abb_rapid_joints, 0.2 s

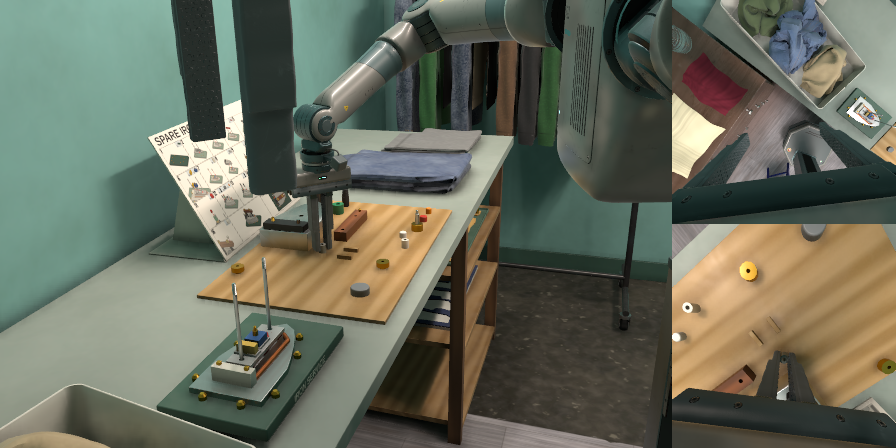R joints 82 63 -113 103 -101 61 -76, 521 -427 27, 0 1 -100, 87 49 0, 14. L joints 134 75 -104 110 -69 112 -112, 444 479 470, 0 0 -100, 50 -86 0, 128. Torso joints 783. Base. Camera 338 871 565, 11 -93 -35, -99 -10 -4
T_ROB_R: MoveAbsJ [82.0,63.2,-113.3,103.4,-101.5,61.2,-75.6], vmax, fine, tool0;
T_ROB_R: g_MoveTo 14.3;
T_ROB_L: MoveAbsJ [134.0,74.7,-104.3,110.0,-68.9,112.2,-111.8], vmax, fine, tool0;
T_ROB_L: g_MoveTo 128.0;
Set_torso [782.6];
Set_base [0.0,0.0,0.0];

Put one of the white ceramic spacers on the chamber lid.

T_ROB_R: MoveAbsJ [82.6,63.5,-113.1,104.0,-101.3,61.9,-75.5], vmax, fine, tool0;
T_ROB_R: g_MoveTo 8.9;
Set_base [0.0,0.1,0.0];
